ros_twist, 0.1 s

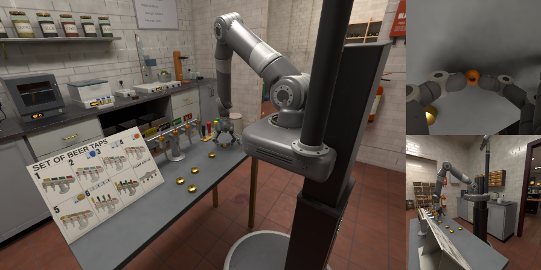R 495 -162 818, 0 0 -100, -71 -70 0, 14, tips 0 -21 158, 30 109 170, 0 16 159, -30 115 166. Base. Camera -190 668 1392, 66 -62 -42, -70 -71 -6

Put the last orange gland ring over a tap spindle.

twist: {linear: {x: -0.005, y: 0.052, z: 0.195}, angular: {x: 0.01, y: -0.01, z: 0.08}}
gripper: {position: 0.000}
thumb: {thumb_x: 0.000, thumb_y: 0.000, thumb_z: 0.000}
index: {index_x: 0.000, index_y: 0.000, index_z: 0.000}
middle: {middle_x: 0.000, middle_y: 0.000, middle_z: 0.000}
ring: {ring_x: 0.000, ring_y: 0.000, ring_z: 0.000}
cmd_vel: {linear: {x: 0.000, y: 0.000}, angular: {z: 0.00}}
